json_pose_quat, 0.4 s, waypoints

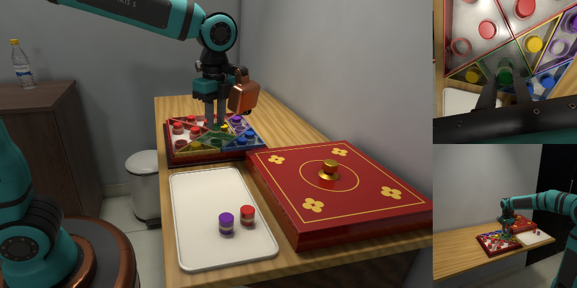R 560 87 80, 0 0 -100, 80 60 0, 26. Camera 499 -579 366, 8 88 -46, 100 -10 0
{"arm": {"position": [0.560, 0.087, 0.080], "rotation": [0.001, -0.449, -0.894, 0.001], "gripper": 0.026}}

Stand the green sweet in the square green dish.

{"arm": {"position": [0.560, 0.087, 0.052], "rotation": [-0.002, -0.453, -0.892, 0.000], "gripper": 0.023}}
